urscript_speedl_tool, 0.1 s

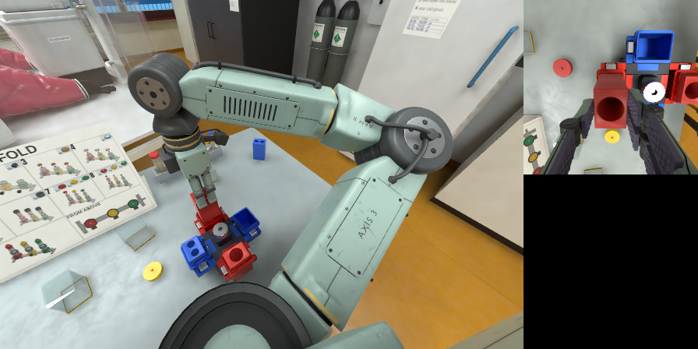R -143 348 279, -1 100 0, 60 0 -80, 38. Base. Head -17 46. Camera 549, 0 72 70, 100 0 0

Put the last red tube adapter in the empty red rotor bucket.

speedl(in_tool([0.000, 0.000, 0.048, 0.00, 0.00, 0.00]), a=5)
rq_move(254)
set_base([0.000, 0.000, 0.00])
set_head([0.00, 0.00])
